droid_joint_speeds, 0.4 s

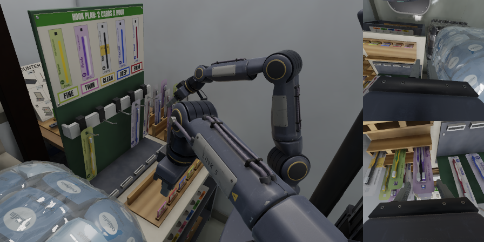R joints -33 25 -51 91 18 31 -27, 603 -302 223, 64 0 -77, 0 100 0, 68. L joints -49 -13 -16 111 -27 83 35, 315 191 283, 21 0 -98, 0 100 0, 17. Torso joints 387. Base. Camera 124 518 721, 39 -75 -54, -86 -50 8

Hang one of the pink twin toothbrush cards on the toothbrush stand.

[0.09, 0.06, 0.07, -0.03, 0.06, -0.03, -0.04, 0.38, 0.00, 0.00, 0.00, 0.00, 0.00, 0.00, 0.00, 0.85, 0.000, 0.000, 0.000, 0.000]
